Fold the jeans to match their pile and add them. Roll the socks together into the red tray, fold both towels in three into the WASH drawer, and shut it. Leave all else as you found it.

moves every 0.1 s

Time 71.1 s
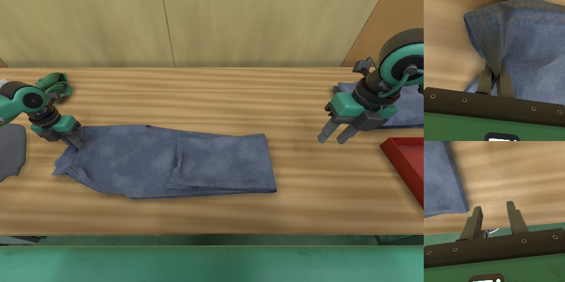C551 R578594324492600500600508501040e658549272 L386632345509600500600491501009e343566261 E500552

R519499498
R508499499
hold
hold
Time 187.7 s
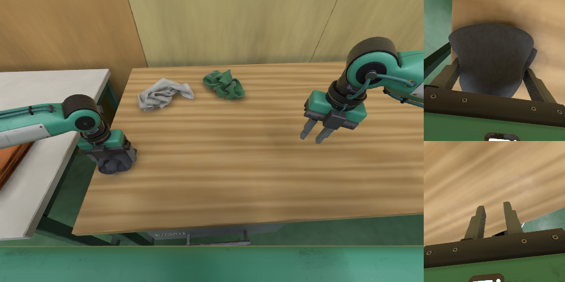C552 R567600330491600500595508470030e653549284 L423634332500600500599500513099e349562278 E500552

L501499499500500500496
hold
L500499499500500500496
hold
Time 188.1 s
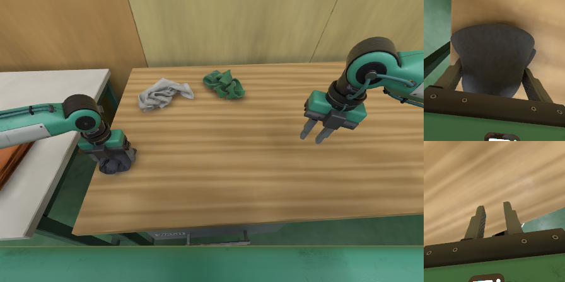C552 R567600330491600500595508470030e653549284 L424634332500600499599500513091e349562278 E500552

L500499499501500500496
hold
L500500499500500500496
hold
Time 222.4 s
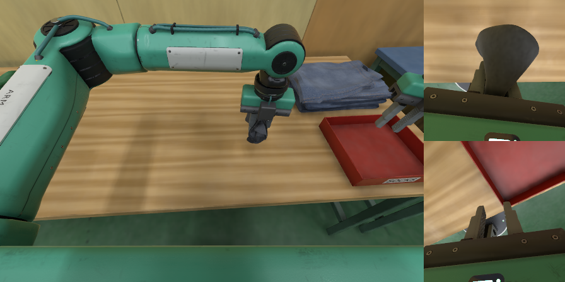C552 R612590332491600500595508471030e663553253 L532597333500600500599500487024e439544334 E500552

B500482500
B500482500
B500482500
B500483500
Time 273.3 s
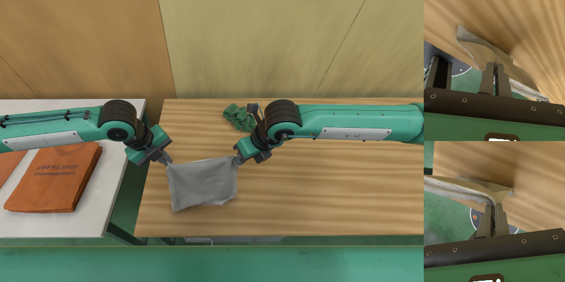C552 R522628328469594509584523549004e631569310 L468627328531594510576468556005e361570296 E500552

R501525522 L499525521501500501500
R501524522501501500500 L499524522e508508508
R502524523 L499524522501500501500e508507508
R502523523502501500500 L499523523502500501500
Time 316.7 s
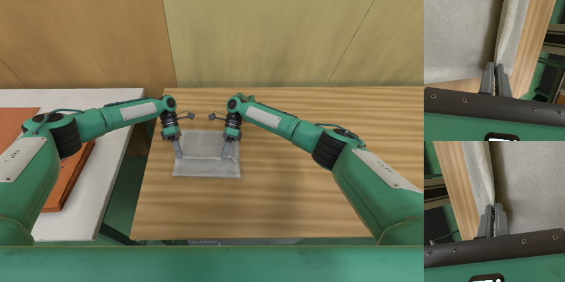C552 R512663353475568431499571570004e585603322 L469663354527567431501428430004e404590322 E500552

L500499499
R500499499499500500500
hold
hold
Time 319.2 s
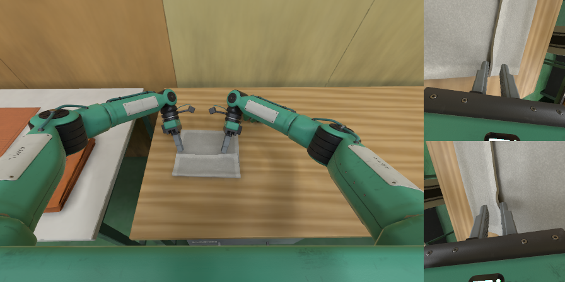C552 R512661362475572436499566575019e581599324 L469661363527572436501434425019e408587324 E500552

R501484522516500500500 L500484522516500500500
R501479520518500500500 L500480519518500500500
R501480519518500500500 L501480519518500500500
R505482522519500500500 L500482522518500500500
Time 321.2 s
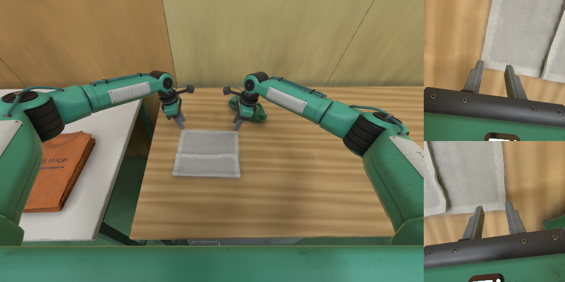C552 R525655390474596493498507600035e601589324 L470655392526596493501493400035e399575324 E500552

R495536504 L505536509
R497522502 L503522504
R499506499501500500500 L500506500
L499498499
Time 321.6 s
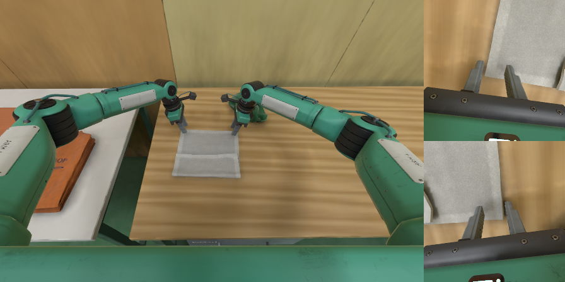C552 R524663391474596493498507600035e597592323 L471663393526596493501493400035e404581324 E500552

hold
R500500499 L500500499
R500504500 L500504500
R500508499 L500508499e508504502
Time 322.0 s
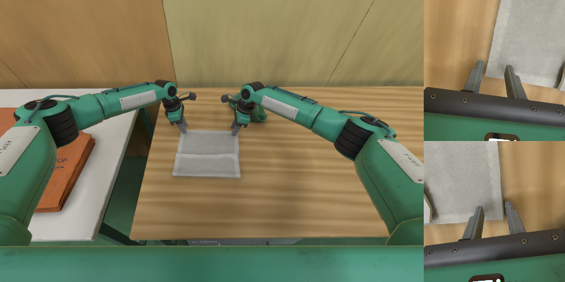C552 R524664391474596493498507600035e597593323 L471664394526596494501493400035e404582324 E500552

R500511499 L500510499e508506501
R500510498 L500510498e508505502
R500506499 L500507498e506504501
Le505503501
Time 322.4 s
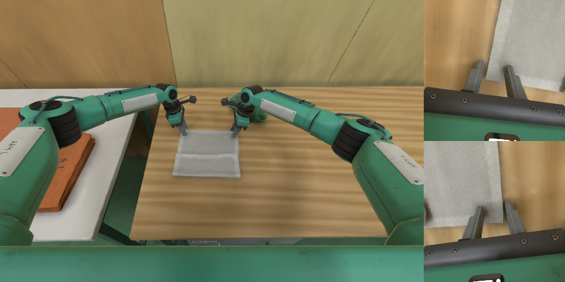C552 R524668391474596493498507600035e596594323 L471668394526596494501493400035e406582325 E500552

hold
hold
R500500495497500500490 L501500495497500500485
R499500492495500500490 L501500492495500500500
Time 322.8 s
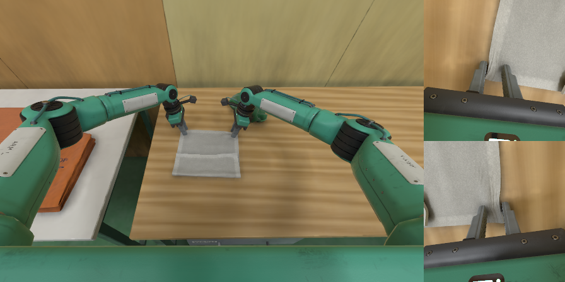C552 R524668390474596490498510600026e595595323 L471668393526596491501490400021e406583325 E500552

R499500494496500500492 L500500493496500500500
R500500496 L500500496
L500500497499500500497
hold
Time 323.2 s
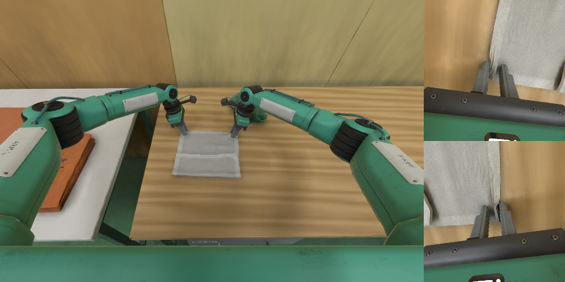C552 R524667389474596488498512599018e595595323 L471667392526596489501488401018e407583325 E500552

L500500498500500500500
hold
R500500499500500500503
R500500499500500500503
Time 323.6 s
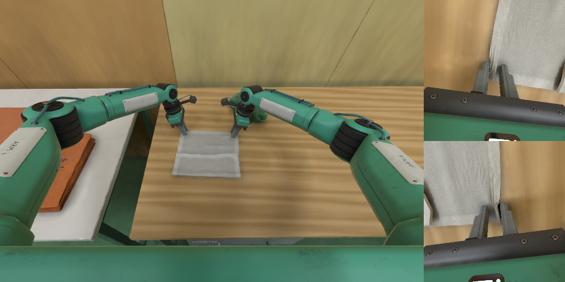C552 R524667389474596488498512599021e595595323 L471668392526596489501488401018e406583325 E500552

L500500498500500500503
R500500499500500500497
R500500498499500500490 L500500498499500500491
R500500496497500500491 L500500497497500500490
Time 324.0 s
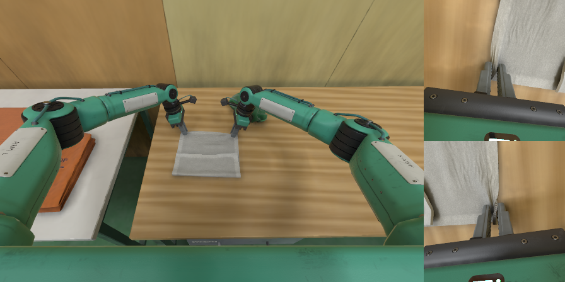C552 R524667389474596487498513599010e594595324 L471667392526596488501487401009e407583325 E500552

R501500495495500500494 L500499495495500500495
R501500494494500500495 L500499494494500500495
R500499495495500500500 L500499495495500500500
R500499496
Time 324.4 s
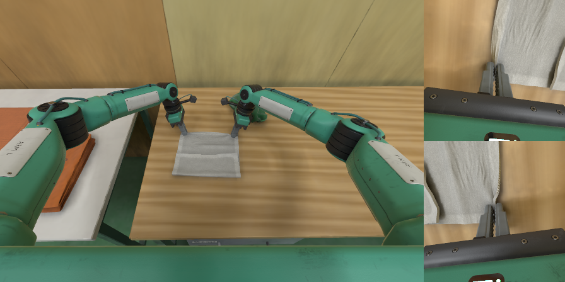C552 R524667387474595480498520598005e592595324 L471667390526595481501480402005e409584325 E500552

L500499498
L500499498500500500490
hold
hold
hold
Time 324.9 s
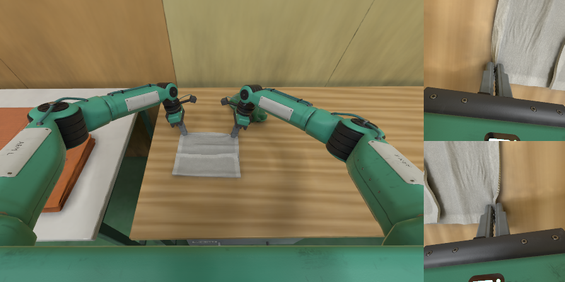C552 R524667387474594480498520598005e592595324 L471667390527594480501479402004e409584325 E500552

R500494497502500500500 L500494497502500500500
R500489495505500500500 L499488495505500501500
R501483493508500500500 L499482492508500501500
R501479490510500500500 L499480489510500500500
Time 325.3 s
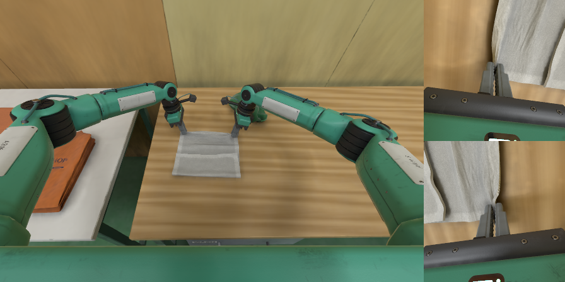C552 R524663385474596488498512599005e598594322 L471662387526596488502487401004e403581324 E500552

R500479487511500500500 L499480487511500500500
R500481485511500500500 L498482485511500500500e474484491
R500485484513500500500e524492491 L499485483513500500500
R500488482514500500500 L499487482514500500500
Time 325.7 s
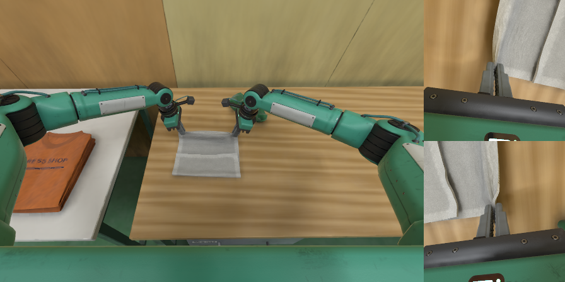C552 R524656379474596506499494600005e609590319 L470656381526596506502506400004e391574320 E500552

R500490480514500500500 L499489480514500500500
R500491479514500500500 L499490479514500500500
R499492479514500500500 L499492478514501500500
R499493479513500500500 L499494478514501500500
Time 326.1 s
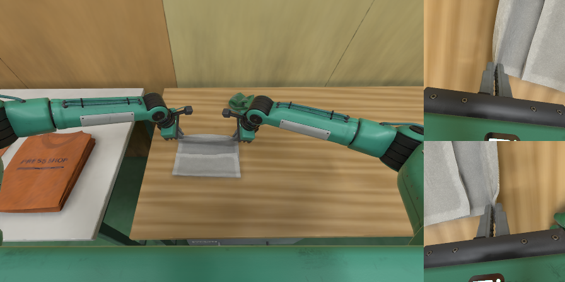C552 R524652371474593525499474596005e619590313 L470652373526593525501526403004e381571314 E500552

R499495479513500500500 L499495478514500501500
R500497478514500500500 L499497478514500501500
R499499477514500500500 L499499478513500500500
R499501478513499500500 L500502477513500500500
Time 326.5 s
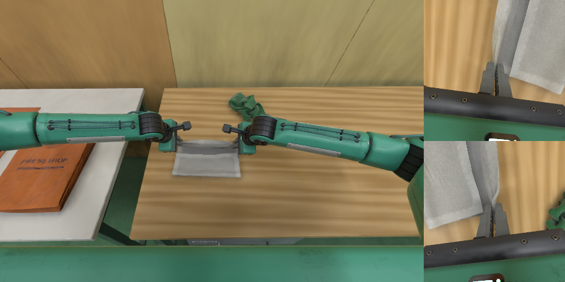C552 R523651362473586543499455590005e625592308 L470651364525587543502544410004e374573309 E500552

R499503478513500499500 L499503478513500500500e491514488
R499505478513500500500 L499505478513500500500e492516488
R499506479513500500500 L499506479513500501500
R500507480513500500500 L500507479513500501500
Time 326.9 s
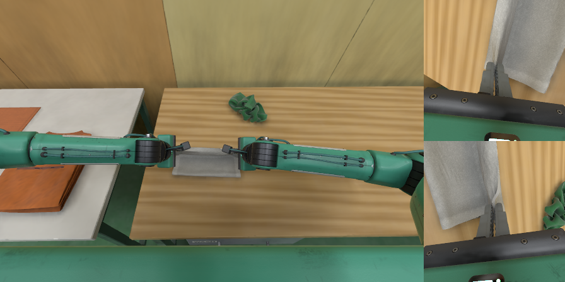C552 R523653354473578556499442581004e628599302 L470653356525579556501558418004e371580303 E500552

R500509480512500500500 L500509480512500500500
R499511480510500500490 L499511481510500500500
R499512483507500500500 L499512483508500500500
R499512486506500500500e499510491 L500512485507500500500
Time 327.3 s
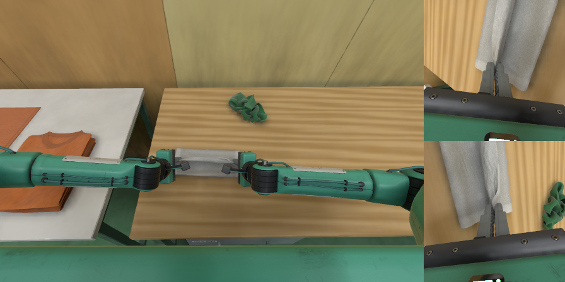C552 R523658346473569567499430571004e629606295 L469658348525569568502570428004e369589298 E500552

R500511490505500500500 L500510489506501500500
R500509492504500500500 L500508492
L500505496502500500500
hold
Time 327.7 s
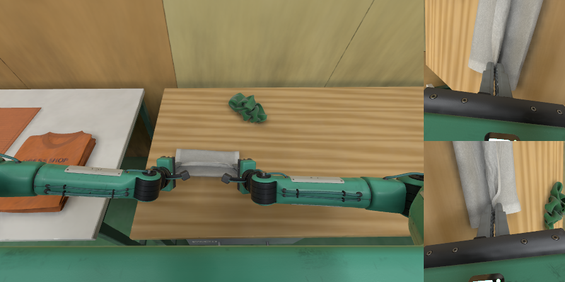C552 R523662344473566570500427568004e628609293 L469662346525566571501573432004e369594295 E500552

hold
L500499499
R500499499501500499515 L500498499500500501515
R500496499 L500496499
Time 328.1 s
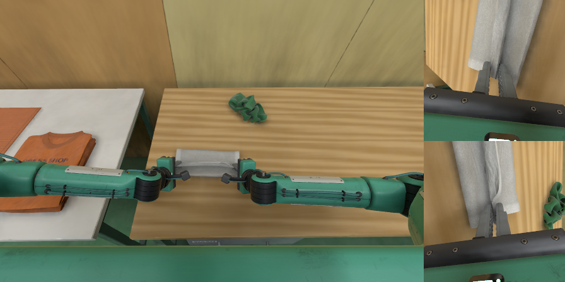C552 R523662344473566571499427568006e628609293 L469662346525566571501573432014e369594295 E500552

R501494499500500500500 L500494499
R501495499 L500495499
hold
hold
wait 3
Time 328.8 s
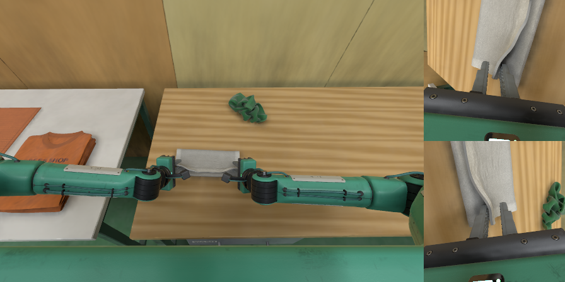C552 R523660344473566570499427568019e629609293 L469660346525566571501573432019e369593295 E500552

R500499491499500500500 L500499491499500500500
R500498482497500500500 L500498482497500500500
R499495474494500500500 L499495474494500500500e496496498
R499491473492500500500 L499491472492500500500e495491500
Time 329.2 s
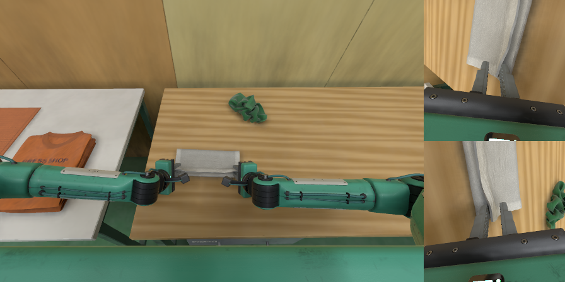C552 R523660339473568568499429570019e629609292 L469660341525568569501571429019e368593294 E500552

R500485478488500500500 L500485477488500500500
R500479484484500500500 L501479484484499500500
R500474489482500500500 L501474490482499499500
R501472493482500500500 L500472493482500499500
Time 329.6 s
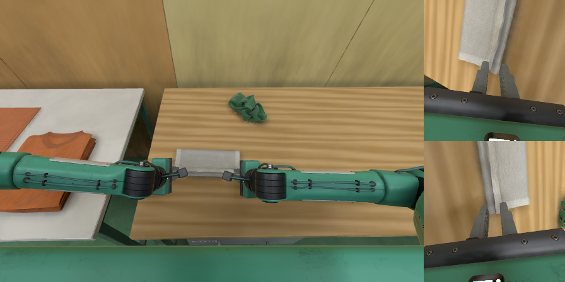C552 R523652330473581552499446584019e630603296 L469652332525582552502553416019e366584297 E500552

R504471498484500500500e503473516 L498471498484500500500
R507470503486500500500 L497471501486500500500
R510473508487500500500 L496473506487500500500
R513476513488500500500 L495476510488500500500e498472505
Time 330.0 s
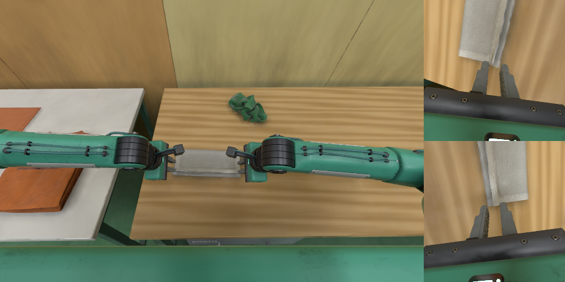C552 R526640331474591533498465594019e632592301 L468640333525591534501534406019e364572299 E500552

R516479516489500500500 L493478513489500500500e500476504
R516481517490500501500 L493480514490500500500
R515483517491500501500 L494483513491500499500
R514485516493500500500 L494486513493500499500
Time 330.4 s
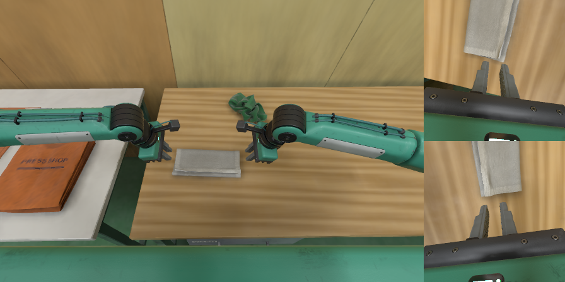C552 R531633338473594521498478598019e636584301 L465633338525594521501522402019e364564300 E500552

R511490513495500500500 L494490511494500500500
R508493510496500500500 L495493508
R505496505 L498495504498500500500
hold
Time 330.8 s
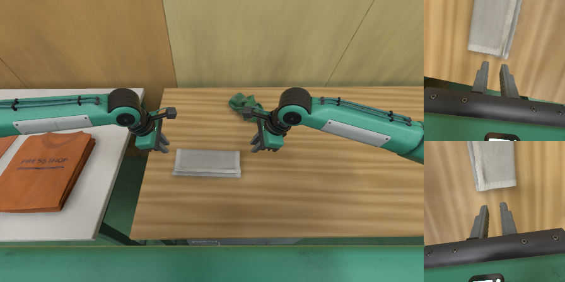C552 R536629343473595513498486599019e636582301 L463629342526596514501514401019e364562300 E500552

hold
hold
B500497500
B501490500
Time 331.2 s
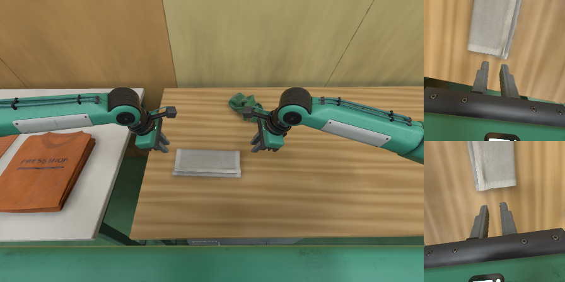C552 R536629343474596513498486599019e637582301 L463629342526596514501514401019e364562300 E500552

B502479500
B504468500
R505500500 B505458501
B506449501
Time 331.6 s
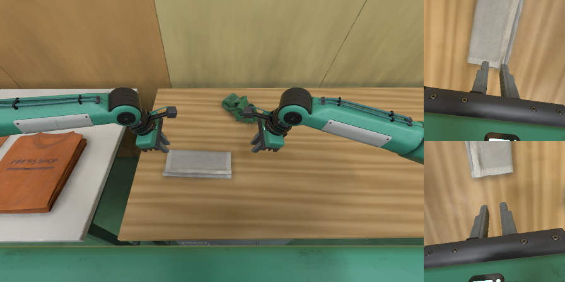C552 R536629344474596513498486599019e640582302 L464629342526596514501514401019e368562301 E500552

B507442501
B508437500
B508433500
B507433501
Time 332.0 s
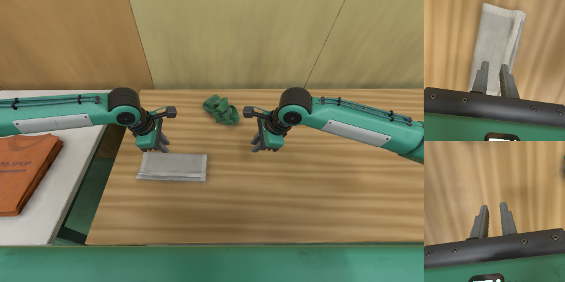C552 R536629344474596513498486599019e637582301 L463629342526596514501514401019e364562300 E500552

B508432501
B508435501
B507440500
B506446500
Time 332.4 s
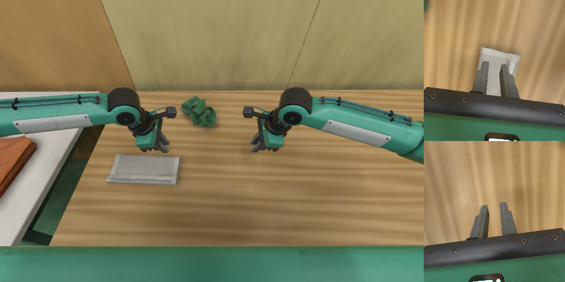C552 R535629343473595513498486599019e635582301 L463629342526596514501514401019e363562300 E500552

B505452500
B505462501
B503473501
L496500499 B502483500
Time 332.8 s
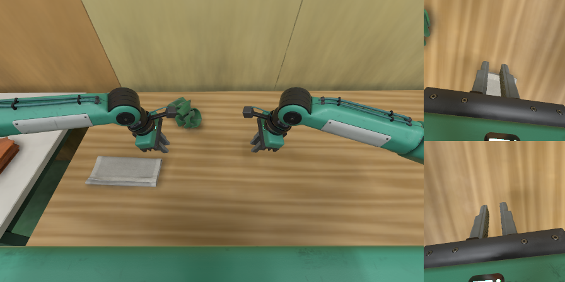C552 R535629344473595513498486599019e636582302 L463629342525596514501514401019e363562300 E500552

hold
hold
hold
hold
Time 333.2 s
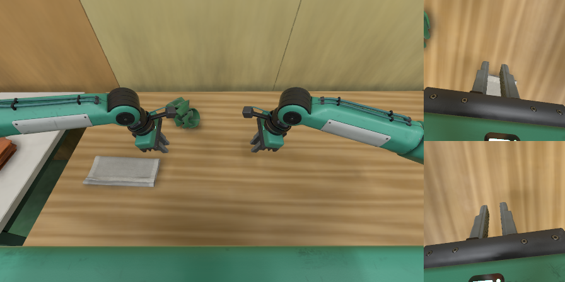C552 R536629343473595513498486599019e637582301 L463629342526596514501514401019e364562300 E500552

hold
hold
hold
hold
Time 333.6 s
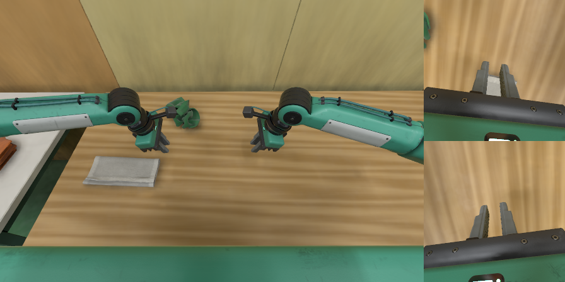C552 R536629344473595513498486599019e636582301 L463629342526596514501514401019e364562300 E500552

hold
R500503499e499504501 L500503499e501504501
R500510499e499511501 L500510499e501511501
R500518499e499519501 L500518499e501519501
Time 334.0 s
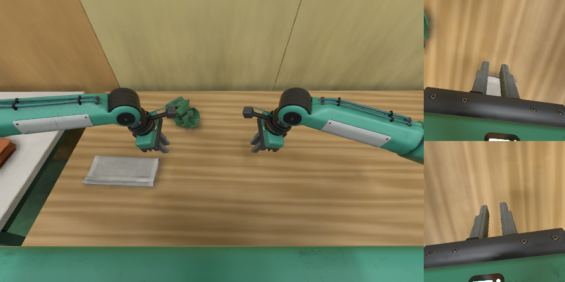C552 R536629344473595513498486599019e637582301 L463629342526596514501514401019e364562300 E500552

R500521499e499522501 L500521499e501523501
R500519499e499521501 L500519499e501521501
R500511499e499514501 L500511499e501513501
hold
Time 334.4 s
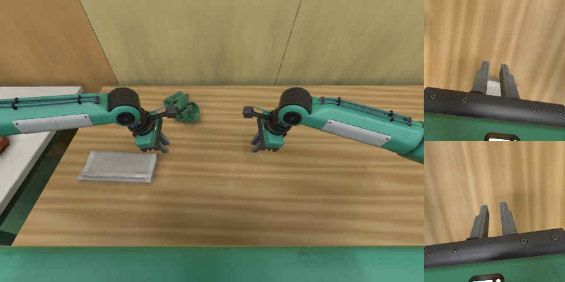C552 R536629343473596513498486599019e637582301 L463629342526596514501514401019e364562300 E500552

hold
hold
hold
hold
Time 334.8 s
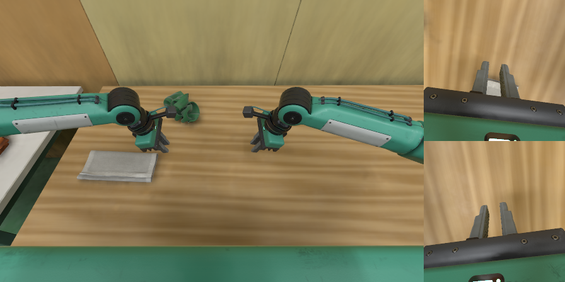C552 R536629343473595513498486599019e637582301 L463629342526596514501514401019e364562300 E500552

R500499499500500500531 L497492509500499499537
R500499499 L493485519500498499500
L489478529499497498500
L487477536499496497500
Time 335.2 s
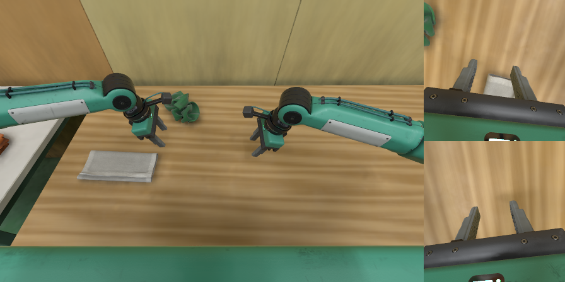C552 R536629344473595513498486599050e637582301 L460622352528595514505513401056e363560300 E500552

L486478542499496497500
L487483544499496497500
R501499500 L488489545499496497500e511497512
R503497500 L488495546499496498500e513498514
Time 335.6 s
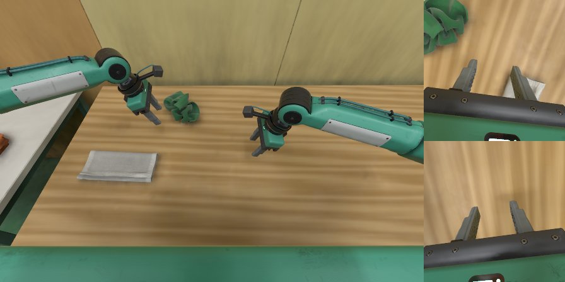C552 R536629344474596513498486599050e637582301 L454616371531594513511510401056e366558302 E500552

R508494502 L489499547499496498500e516503516
R513491504 L490503546499497498500e518506517
R517488506 L490505546500497499500e521505519
R520486507 L491508546500497499500
